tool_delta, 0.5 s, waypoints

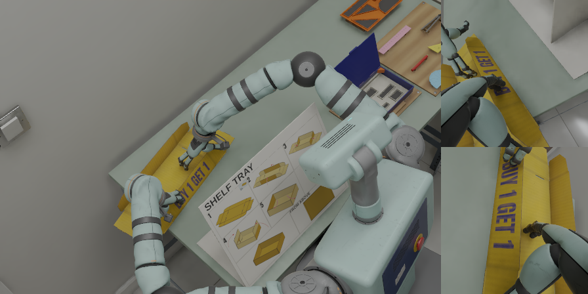R -123 1463 942, 37 91 19, -88 41 -25, 81, tips 13 -31 89, 18 110 90, 1 114 89. L -232 1440 732, -16 94 -30, -47 -34 -82, 81, tips 13 31 89, 17 -110 90, 4 -111 90. Base. Camera 2340, -5 83 56, 100 6 0

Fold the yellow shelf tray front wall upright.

R500500506503500499500t500500500i500500500m505494505 L491498506499500499500t501501500i500500500m496499500 B500500500
